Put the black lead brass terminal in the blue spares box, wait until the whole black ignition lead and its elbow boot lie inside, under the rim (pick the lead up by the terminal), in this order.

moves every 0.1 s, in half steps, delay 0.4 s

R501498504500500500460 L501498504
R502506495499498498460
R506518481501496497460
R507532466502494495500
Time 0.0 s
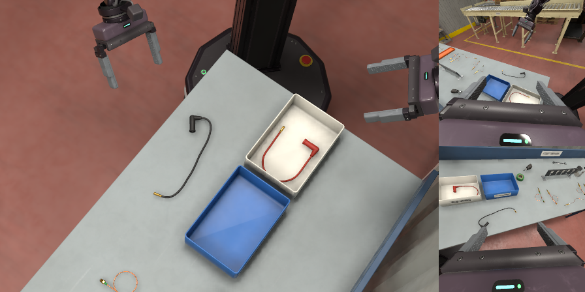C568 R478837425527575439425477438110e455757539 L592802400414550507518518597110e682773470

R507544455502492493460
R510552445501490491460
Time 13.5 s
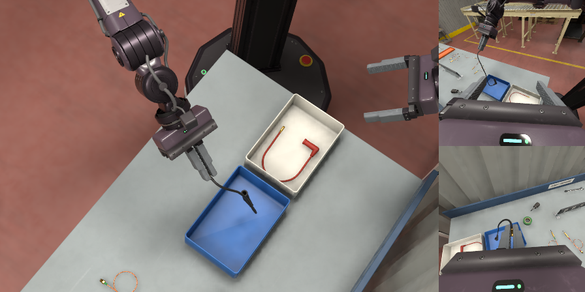C568 R517822363548564441422500437005e450788471 L592802401414550507518518597110e682773470

hold
hold
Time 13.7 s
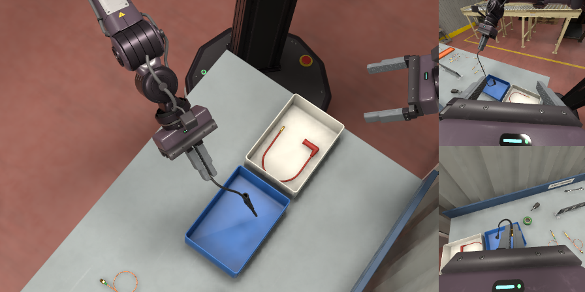C568 R517822363548564441422500437005e450788471 L592802401414550507518518597110e682773470

hold
hold
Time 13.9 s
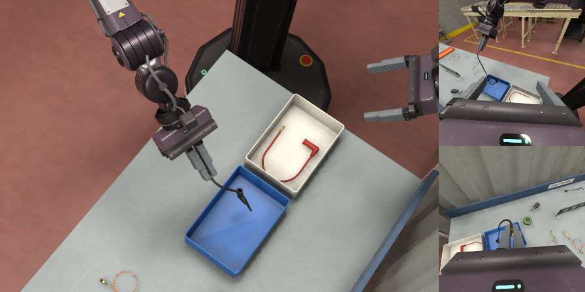C568 R517822363548564441422500437005e450788471 L592802401414550507518518597110e682773470

hold
hold
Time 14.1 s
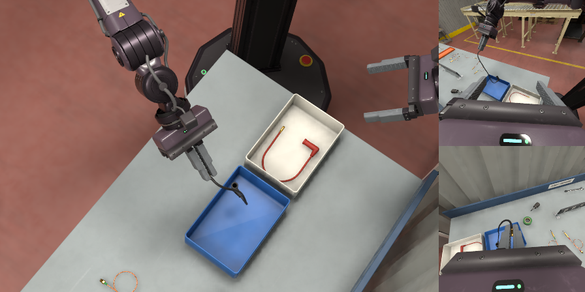C568 R517822363548564441422500437005e450788471 L592802401414550507518518597110e682773470

hold
hold
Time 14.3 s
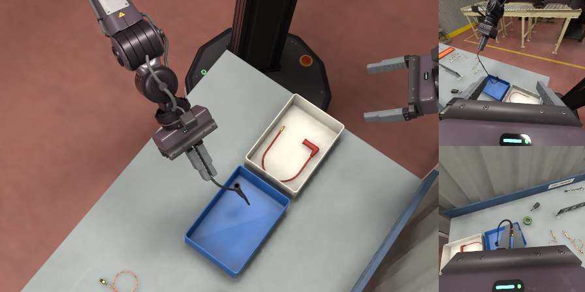C568 R517822363548564441422500437005e450788471 L592802401414550507518518597110e682773470

hold
hold
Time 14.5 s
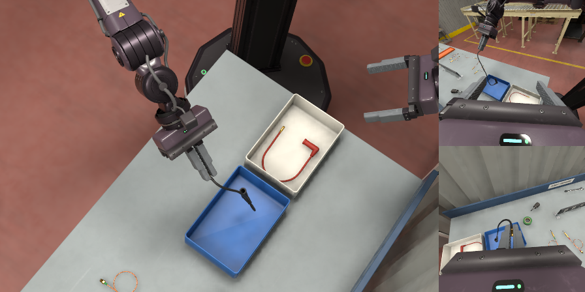C568 R517822363548564441422500437005e450788471 L592802401414550507518518597110e682773470

hold
hold
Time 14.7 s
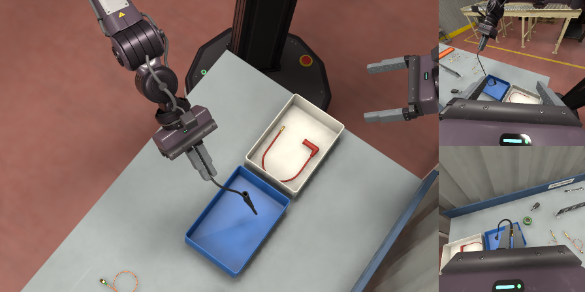C568 R517822363548564441422500437005e450788471 L592802401414550507518518597110e682773470

hold
hold
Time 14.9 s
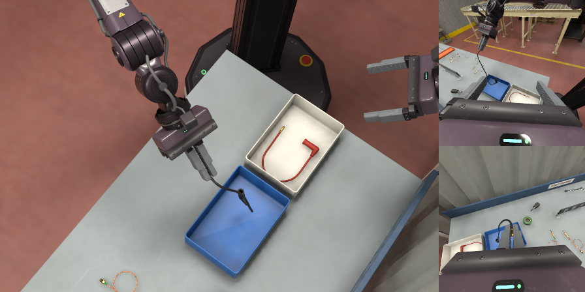C568 R517822363548564441422500437005e450788471 L592802401414550507518518597110e682773470

hold
hold
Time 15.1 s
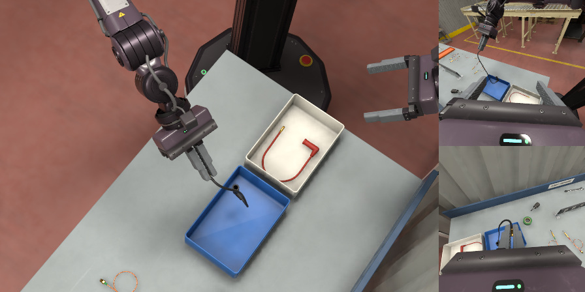C568 R517822363548564441422500437005e450788471 L592802401414550507518518597110e682773470

hold
hold
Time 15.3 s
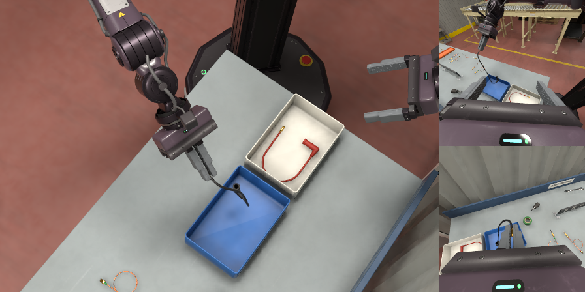C568 R517822363548564441422500437005e450788471 L592802401414550507518518597110e682773470

hold
hold
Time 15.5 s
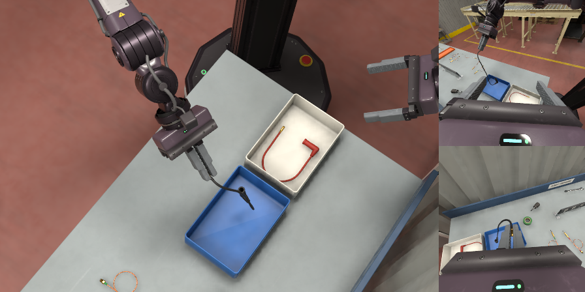C568 R517822363548564441422500437005e450788471 L592802401414550507518518597110e682773470

hold
R503500503
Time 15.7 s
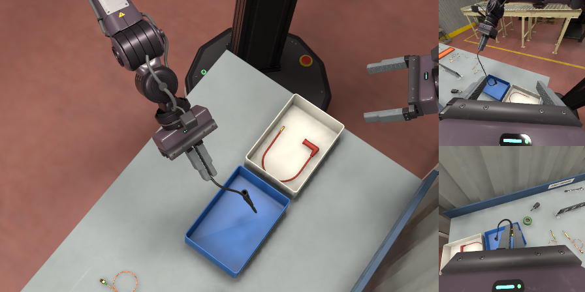C568 R517822363548564441422500437005e450788471 L592802401414550507518518597110e682773470

R503512503502502499500
R503526503
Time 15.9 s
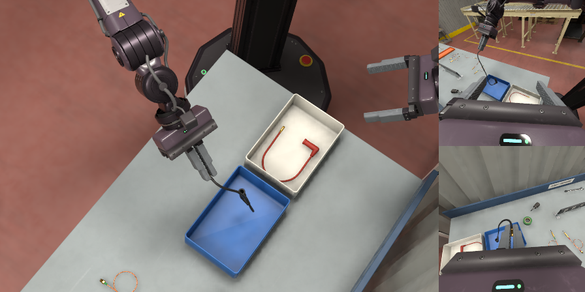C568 R517822363548564441422500437005e450788471 L592802401414550507518518597110e682773470

R504538505501500502500
R503546508503500501500
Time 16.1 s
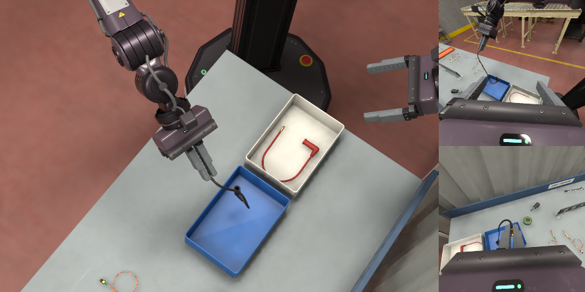C568 R517822363548564441422500437005e450788471 L592802401414550507518518597110e682773470

R503548508503500501500
R502546512503500501500
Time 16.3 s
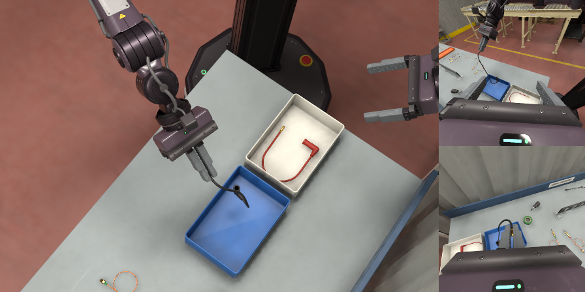C568 R517825363548565441422500438005e450789471 L592802401414550507518518597110e682773470

R503534527503502501500
R501522540503502503500
